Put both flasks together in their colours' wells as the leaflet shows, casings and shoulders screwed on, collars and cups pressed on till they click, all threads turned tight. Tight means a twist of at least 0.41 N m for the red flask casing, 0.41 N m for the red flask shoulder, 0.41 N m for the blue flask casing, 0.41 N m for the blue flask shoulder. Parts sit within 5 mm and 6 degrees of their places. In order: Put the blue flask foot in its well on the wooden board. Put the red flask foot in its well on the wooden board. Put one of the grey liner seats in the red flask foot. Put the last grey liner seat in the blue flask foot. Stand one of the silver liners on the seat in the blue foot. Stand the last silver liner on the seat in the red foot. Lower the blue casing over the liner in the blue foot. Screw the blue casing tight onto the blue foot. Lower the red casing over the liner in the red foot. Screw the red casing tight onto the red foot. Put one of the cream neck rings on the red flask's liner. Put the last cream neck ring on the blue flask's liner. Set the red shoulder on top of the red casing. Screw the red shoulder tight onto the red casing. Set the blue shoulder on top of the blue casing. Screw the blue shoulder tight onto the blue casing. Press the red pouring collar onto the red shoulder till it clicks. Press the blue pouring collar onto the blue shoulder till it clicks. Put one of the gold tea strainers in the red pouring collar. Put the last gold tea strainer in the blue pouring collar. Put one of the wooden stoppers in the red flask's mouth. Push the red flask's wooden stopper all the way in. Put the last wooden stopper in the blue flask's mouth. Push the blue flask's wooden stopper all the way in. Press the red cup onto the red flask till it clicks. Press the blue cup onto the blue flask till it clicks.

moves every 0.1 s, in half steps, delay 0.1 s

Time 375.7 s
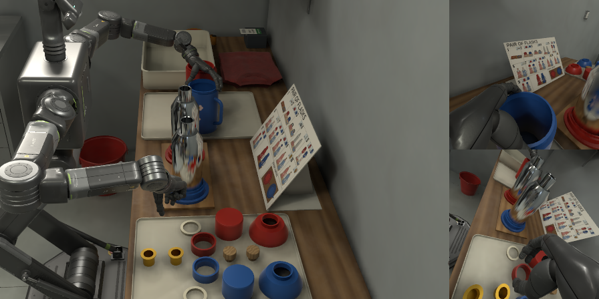C535 R466749533500600500535500594036t515521624i523572625m506572625r490540566l478539560e390693483 L487752717494578438404513526096t516516619i522385617m504383618r487386617l472390598e392704756

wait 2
Lr501507502
hold
L500490498
L500470496
L501442490500498502500
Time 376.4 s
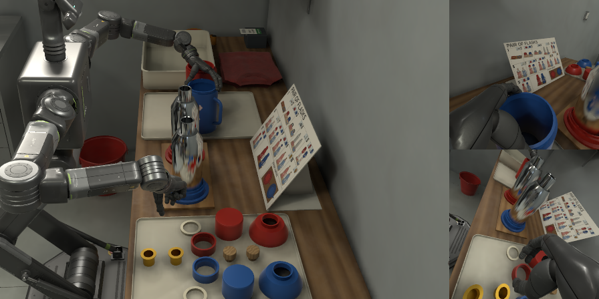C535 R466749533500600500535500594036t515521624i523572625m506572625r490540566l478539560e390693483 L487751716493578438404512526096t516518619i522387618m503385619r487387618l472391599e391704756

L500420480500496500500t499469506i498518505r501505502
L497406470500494500500
L496398457500494500500
L496396453500492500500
L496396451500492500500
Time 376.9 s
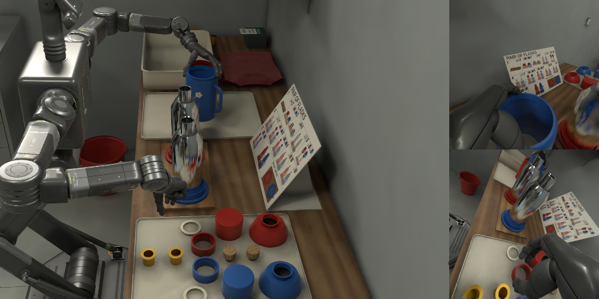C535 R466749533500600500535500594036t515521624i523572625m506572625r490540566l478539560e390693483 L486730709496578438403512522096t516518619i522387618m503385619r487388618l472391599e389699757

L496398453500492500500t498470506i497518505m502512503r501506502
L496398451500492500500e514476499
L496398451498490500500e518474498
L496398451498492500500e525476492
L496400451498492500500e533474491
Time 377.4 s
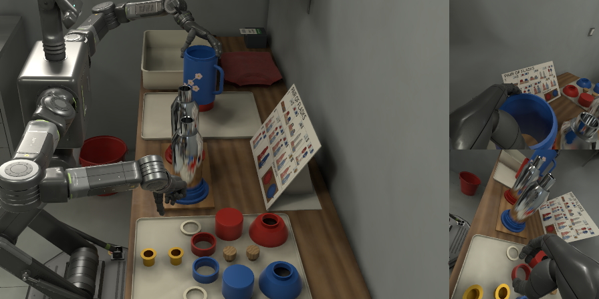C535 R466749533500600500535500594036t515521624i523572625m506572625r490540566l478539560e390693483 L485703696501578438402512513096t515519619i521387619m503385619r487388618l472391599e392694756

L496396451500492500500e539470489
L496400448500490500500e541462485
L495402441500490500500
L494412431500488500500i498517505r502507502
L493426419498486500500
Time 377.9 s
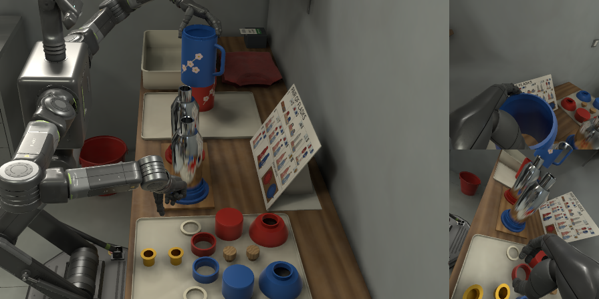C535 R466749533500600500535500594036t515521624i523572625m506572625r490540566l478539560e390693483 L484680684506578438401512506096t515519619i521387619m503385619r487388618l472391599e401686753

L492446407498484500500
L491466399500482500500
L489480393500480500500e548444460
L489492391498480500500e548440452
L489498391498480500500e551438442
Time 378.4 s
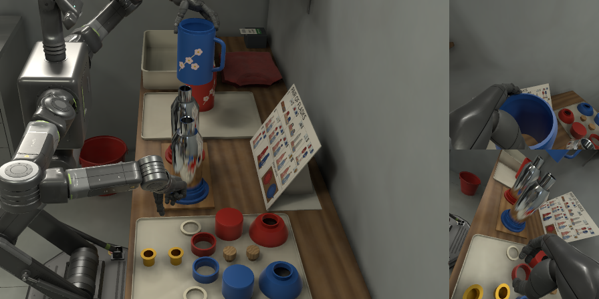C535 R466749533500600500535500594036t515521624i523572625m506572625r490540566l478539560e390693483 L482668657516578440401512489096t515519619i521387619m504385620r487388618l472391599e416670742

L489500389500480500500e556436429
L489500391500480500500e553434418
L489498393498480500500
L489498393498480500500
L489498393500480500500
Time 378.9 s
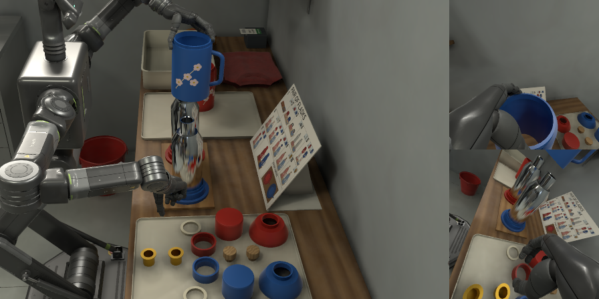C535 R467749533500600500535500594036t515521624i523572625m506572625r490540566l478539560e390693483 L480668630526578443404512474096t515519619i521387619m504385620r487388618l472391599e427657726

L490500403500482500500e527444390
L491502415500484498500
L493508439498488498500t499471506i497516505r501508503
L495520467498494500500
L499522490
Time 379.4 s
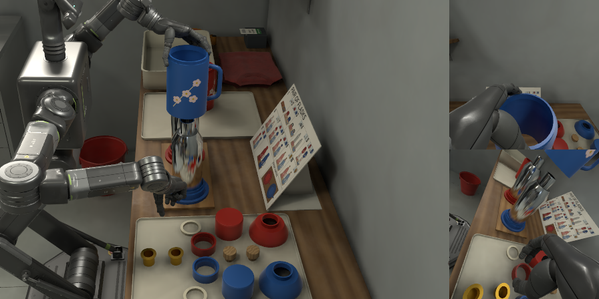C535 R466749533500600500535500594036t515521624i523572625m506572625r490540566l478539560e390693483 L478670605535578448410513459096t515519619i521387619m504385620r487388618l472391599e435644698

L500512502500500500500m503512502r502509503
hold
hold
hold
hold
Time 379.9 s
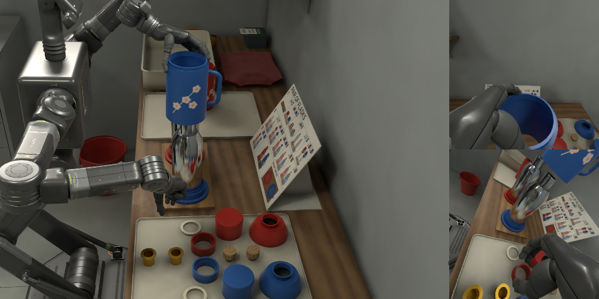C535 R467749533500600500535500594036t515521624i523572625m506572625r490540566l478539560e390693483 L478672605535578448410512458096t515519619i521387619m504385620r488389619l472391599e436645698

hold
L499498506
hold
L498498504500498500500
hold
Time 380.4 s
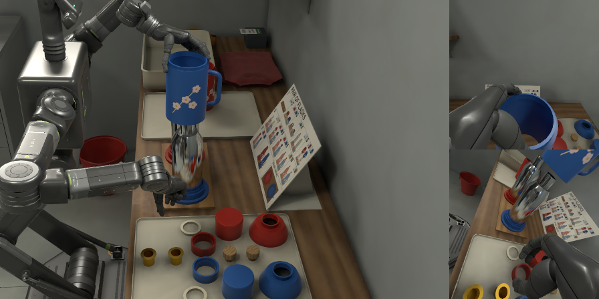C535 R466749533500600500535500594036t515521624i523572625m506572625r490540566l478539560e390693483 L478672605535578448410512458096t515519619i521387619m504385620r488389619l472391599e436645698

L500498502
L500502502
L500520504
L500544504500500498500
L500562504498500496500e514516501
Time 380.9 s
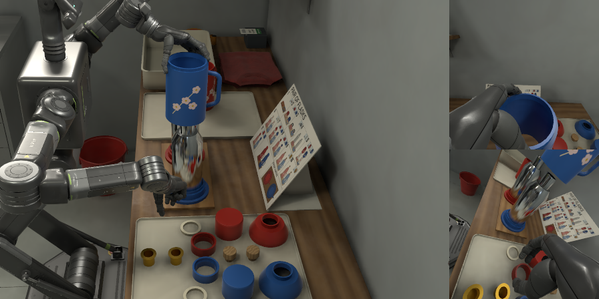C535 R466749533500600500535500594036t515521624i523572625m506572625r490540566l478539560e390693483 L478675605535578449410513458096t515519619i521387619m504385620r488389619l472391599e437646698

L500570504e514518497
L500578504500500498500e521524494
L500584504e525530490
L500588502e529534486
L500592502e531538485
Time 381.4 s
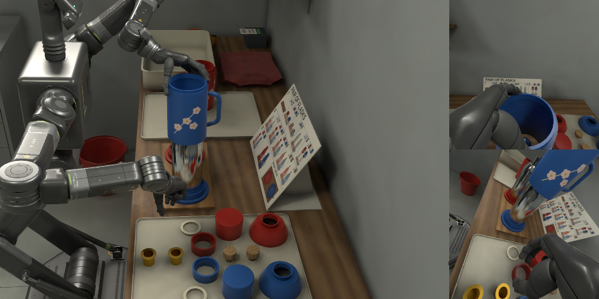C535 R466749533500600500535500594036t515521624i523572625m506572625r490540566l478539560e390693483 L478693605537577448411515458096t515519619i521387619m504385620r488389619l472391599e441651697

L498592502t499472506i498515504m501512503r501510503e532540483
L498594504e538560483
L498590504e547594490
L500590502e549620494
L500588502e540626499
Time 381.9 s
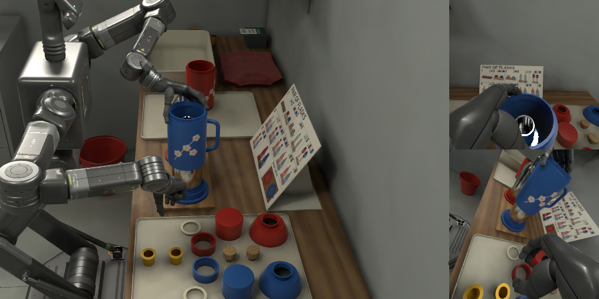C535 R466749533500600500535500594036t515521624i523572625m506572625r490540566l478539560e390693483 L478720605537577448411514458096t515519619i521387619m504385620r487389619l472391599e453674694

Re498500500 L500580504e524612498
L498562502e514580499
L498544502e506556497
L498522502e504532500
hold
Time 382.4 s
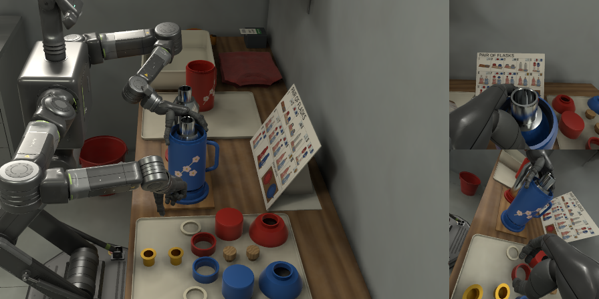C535 R467749533500600500535500594036t515521624i523572625m506572625r490540566l478539560e390693483 L478738605537577448411514458096t515519619i521387619m503386620r487389619l472391599e457693694

hold
Lt497472506m502512502r502509503
hold
hold
L500500502500500498500r502506502
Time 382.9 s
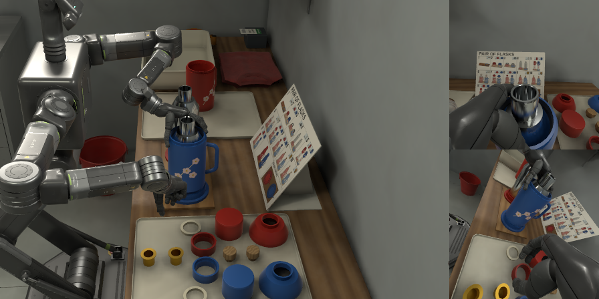C535 R467749533500600500535500594036t515521624i523572625m506572625r490540566l478539560e390693483 L478738605537577448411514458096t515519619i521387619m504386620r487389620l472391599e457694694

L500502502498500496500
L500506502
L498506502e500520498
L498506502e500528500
L500508504500504500500e497528506
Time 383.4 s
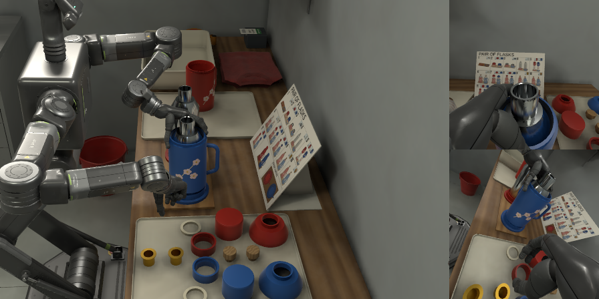C535 R467749533500600500535500594036t515521624i523572625m506572625r490540566l478539560e390693483 L478739605538576448411516458096t515519619i521387619m504385620r488388619l472391599e457697694

L502508504502520500500
L502508504502542500500
L501506506500568502500e458530611
L503508506500586502500e441558621
L503506506500582500500e448534594
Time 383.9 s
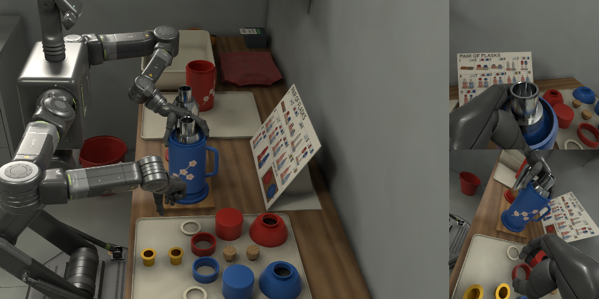C535 R466749533500600500535500594036t515521624i523572625m506572625r490540566l478539560e390693483 L478740605522577440403515483096t516519619i521387619m504385620r488388619l472391599e453700708

L504506504498564498500
L502504500498536500500t494472505i498515504r500507502
L500504502498514500500
hold
hold
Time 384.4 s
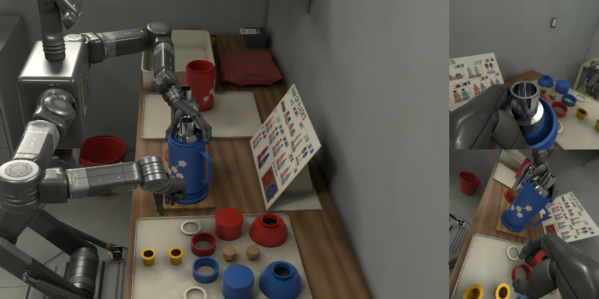C535 R466749533500600500535500594036t515521624i523572625m506572625r490540566l478539560e390693483 L477740605494577436405516528096t517519619i521386619m504385620r488388619l472391599e445701721

L500502502t496475506i499512504m502510502
Lt497492503i500505502m501504501r500502501
Lt500501500i500499500m500499500r500499500
L498500500500500500500t500501499i500499499m500499499r500499499l500499499
L498488500504500502500t499501499i499498498m500498498r500498499l500498498
L498476498506498504500t500501499i499498498m500498498r500498498l500497497e509462487
L496470500504482504500t501505497i500495496m500495496r500494496l500495496e509472485
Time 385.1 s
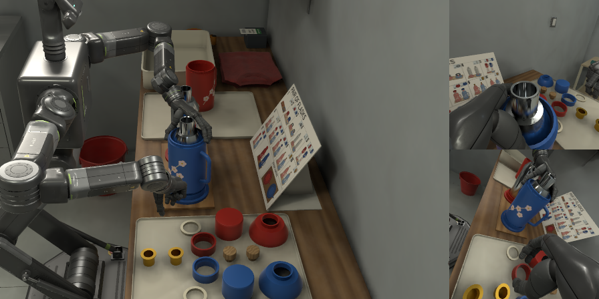C535 R467749533500600500535500594036t515521624i523572625m506572625r490540566l478539560e390693483 L477739605493577437405514528096t516521618i521384617m504383619r488386618l472392599e445700721

Re500506498 L496474500504462502500t504512491i500490493m500492494r500490492l498486487e519486469
L494480496516438503500t498510493i500492495r500491493l498487488e539438417
Re500506500 L499494492532418507500i500496497r500492494e554400356
L503492490541406510500m500498499e548404317
L505498490543402516500r500498498e530444310
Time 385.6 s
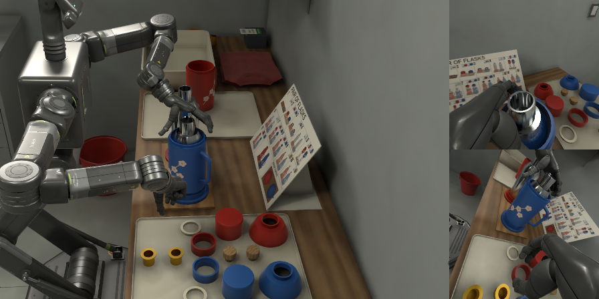C535 R466749533500600500535500594036t515521624i523572625m506572625r490540566l478539560e390694483 L478734604517586453402509481096t516533611i521375611m504374612r488374609l471379588e455682695

L504496494538402523500i500499500l500499499e513476326
L504496498534404529500
L506498503529404537500e489502367
L508504503523408540500e476482380
L510504503517422540500e468468401
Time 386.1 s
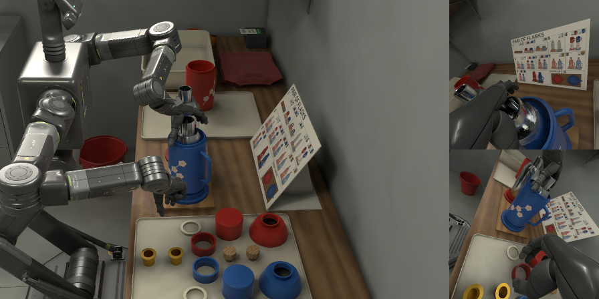C535 R467749533500600500535500594036t515521624i523572625m506572625r490540566l478539560e390694483 L480735605513599499450505414096t515533610i521374611m504374612r488373608l470378587e455678658

L508504503511442539500e469474421
L506500504504466528500e480488450
L502498504499486512500
L500500504
hold
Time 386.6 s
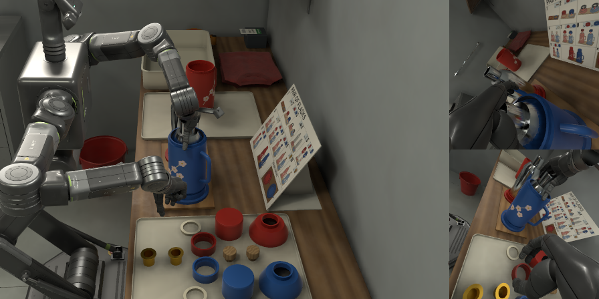C535 R467749533500600500535500594036t515521624i523572625m506572625r490540566l478539560e390694483 L480736605489599506483504401096t515533610i521374611m504374612r488373608l470378587e451674648

Lt500498502i500502502m500502502r500502501l501502502
Lt500492506i500508506m500508506r500507506l501507507
Lt500487508i500513509m500513509r500511509l501511510
L498502502i500513509m500513508r500511508l501510509
Li500512508m500513508r500513508l501510508
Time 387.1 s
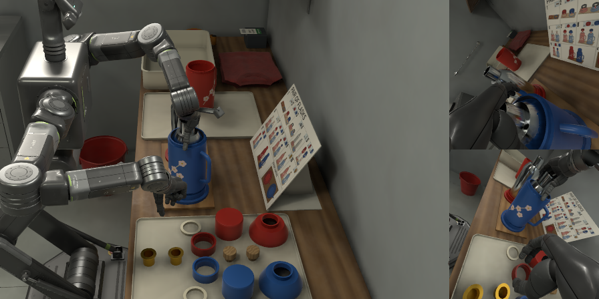C535 R467749533500600500535500594036t515521624i523572625m506572625r490540566l478539560e390694483 L480736605489599506483504402096t515523617i521384618m504383619r488381615l471387595e451675648

L500502504i500512506m500512505r500513505l501510507
L500500504500502500500t500502500i500507504m500510503r500512504
L498502500500518500500t500508495i500502501m500501500r500504501
L496502496500542502500t500498500i500503501m500501500r500502500e507506515
L497502494498572502500i500504501r500501500e519520536
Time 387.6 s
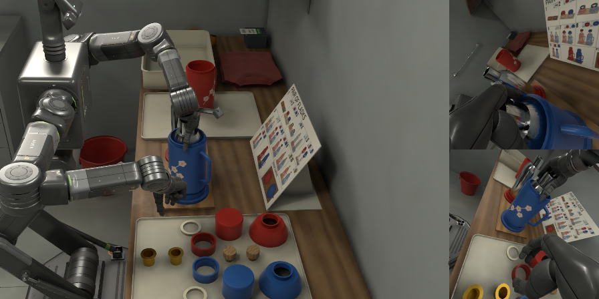C535 R467749533500600500535500594036t515521624i523572625m506572625r490540566l478539560e390694483 L480736605489599507475504403096t515525617i521392623m503393624r487396621l473398604e451675649

L495502494498596502500i500506502m501502501l500501501
L493502493498610500500r500502501e516498566
L491502493498612500500e518506576
L489502493498616502500e520524592
L486504497498616502500m500502500e514522598
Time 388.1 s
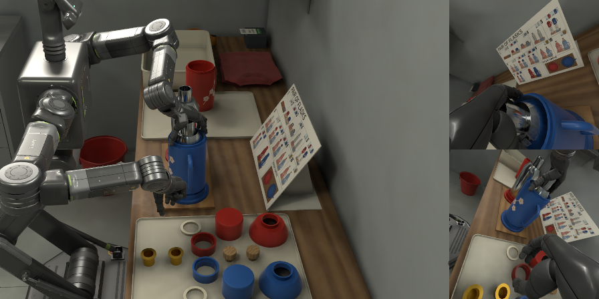C535 R467749533500600500535500594036t515521624i523572625m506572625r490540566l478539560e390694483 L479736604497599513414504448096t515521618i520392623m504393625r487396622l473399604e455675663

L484504499498614502500r501501500e505514603
L484504503500614502500t500498501
L484502505500614502500
L485504509500612502500
L487504511500606502500m501503501r500502500e482524589
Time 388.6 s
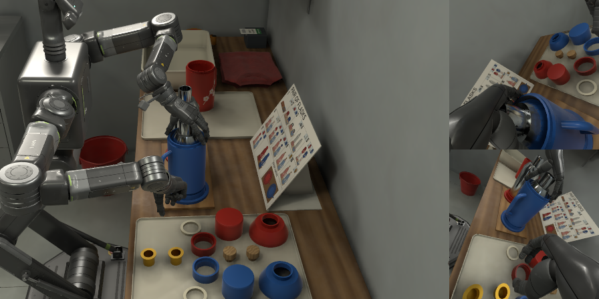C535 R467749533500600500535500594036t515521624i523572625m506572625r490540566l478539560e390694483 L477736603509599510411504545096t515521618i520392623m503393624r487396621l473399604e456680689

L489504511500594502500t500498501i501506502e479490562
L493504511500584502500t500497501i501507503e482484541
L495504512500580502500t500496502i500508503m501504501r501503501e489506529
Re502498502 L497504512500578502500t500495502i500508503
L497504512500576502500t500494502i500509503r501503501
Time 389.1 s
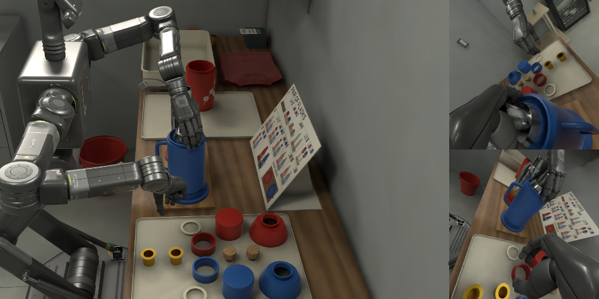C535 R467749533500600500535500594036t515521624i523572625m506572625r490540566l478539560e390694483 L476736605514599500474504596096t515520618i521392623m504393625r487397621l473399604e451681705

L499504514502580502500t501493503m500504501
L501506514502584502500
L503506512502594502500t500494502
L505508512502604500500
L507508513502612500500e524522402
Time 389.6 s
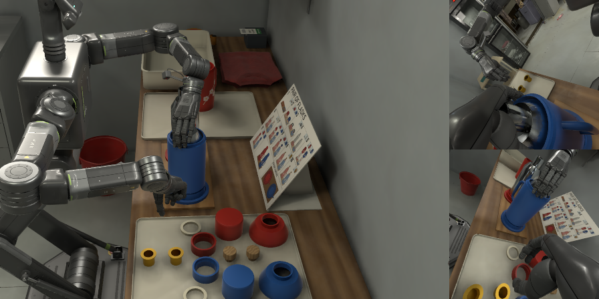C535 R466749533500600500535500594036t515521624i523572625m506572625r490540566l478539560e390693483 L476736606510599491545504589096t515520618i521393624m503394625r487397622l473399604e455695701

L509506513502612500500e522502385
L509506509502600500500e514494389
L509506507502580500500e504482408
L507504507502552498500e501476436
L505504506502524498500e499484470
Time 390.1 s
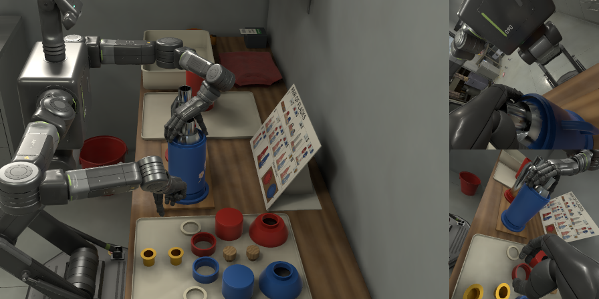C535 R466749533500600500535500594036t515521624i523572625m506572625r490540566l478539560e390693483 L477736607498599487599504516096t515519618i521393624m503393625r487397622l473399604e459695675

hold
hold
hold
L502502504t499497501i500504501m500502500r500501500
L502500504t501500500i500499500m501500500r501500500
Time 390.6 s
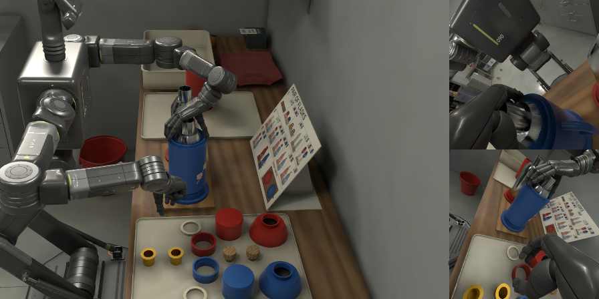C535 R466749533500600500535500594036t515521624i523572625m506572625r490540566l478539560e390693483 L477737607497599487599504510096t515519618i521393624m503393625r487397622l473399604e459694673

L502498504t500501500m500499500r500499500l500499499
L502496504500496500500t500503499i500499499m500498499r500499500l500498499e500490500
L498494504500478500500t500503498i500498499r500498500l500497498e500490522
L496494504500454500500t501504497i500497498m500497498r500497500l500497498
L494496501500424500500t500509494i500490494m500490494r500490495l501494496e495496580
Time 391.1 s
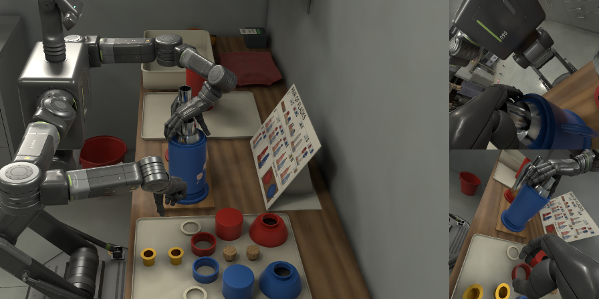C535 R467749533500600500535500594036t515521624i523572625m506572625r490540566l478539560e390694483 L477736608499599488598503520096t515523617i521390622m503390624r487394621l473397603e459693676

L490498499500400500500t500508494i500488492m500488491r500489494l499487491
L488498497500388500500m500489492r500486491l499488491e479476607
L488498495498390500500t500502499m501495496e474464592
L493496493498398500500t500500501l499495495e472450570
L495496492498404500500l499496496e472428544
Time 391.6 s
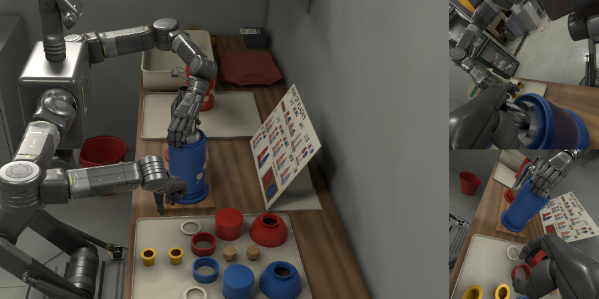C535 R467749533500600500535500594036t515521624i523572625m506572625r490540566l478539560e390694483 L476736607510599493537503593096t515531612i521378614m504377615r487378612l473387596e454686702

L497496492498416498500t500498502
L497498494498430498500l499496496
L496498496498438500500
L498498496498440500500e471402459
L500498498500442500500l499496496
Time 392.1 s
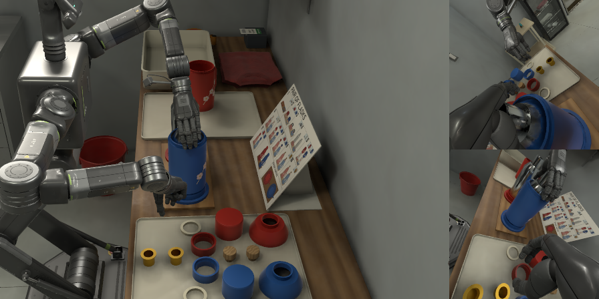C535 R467749533500600500535500594036t515521624i523572625m506572625r490540566l478539560e390693483 L476736605513599500474504596096t515529614i521378614m504377615r487377611l472385594e447662700

L500498498500442502500e488454457
L500498496500442500500e508502475
L504498496500438500500e520524478
L506498497500420500500
L508498495500400500500
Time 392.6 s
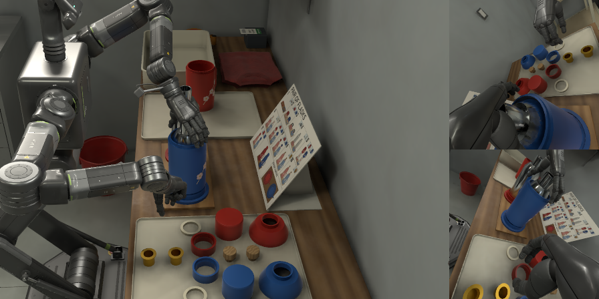C535 R466749533500600500535500594036t515521624i523572625m506572625r490540566l478539560e390693483 L476736604511599506432503573096t515529614i521378614m504377615r487377611l472384593e447659694

L509498493500390498500
L508498495500386498500e521528399
L510498499500388498500e535574417
L510500505500388500500e541608423
L509500509500388502500e527598420
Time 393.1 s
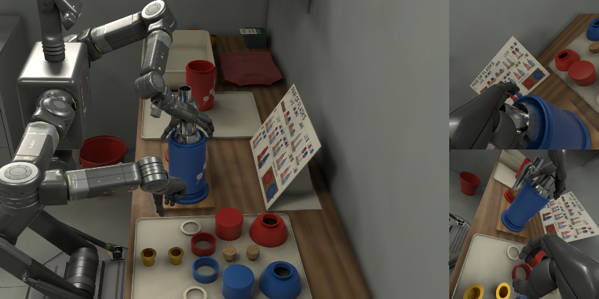C535 R466749533500600500535500594036t515521624i523572625m506572625r490540566l478539560e390693483 L479736603501599512404504474096t515529614i521378614m504377615r487377611l472384593e454670668

L507502509500388502500e509570418
L505502508502388502500e491528419
L503500510502390502500e479492422
L503498510500408500500e475474438
L501500508500434498500e480482454
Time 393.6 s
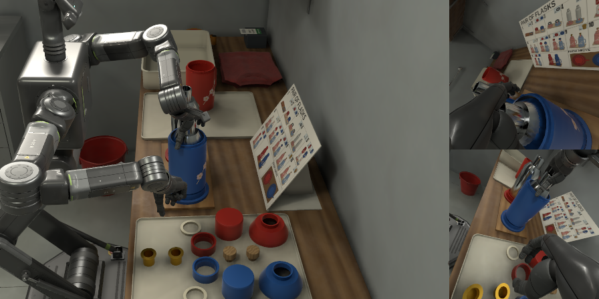C535 R467749533500600500535500594036t515521624i523572625m506572625r490540566l478539560e390693483 L480736605489599507467503406096t515529614i521378614m504377615r487377611l472384593e452676650

L499502506500464500500e488494473
hold
hold
hold
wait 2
L498500502
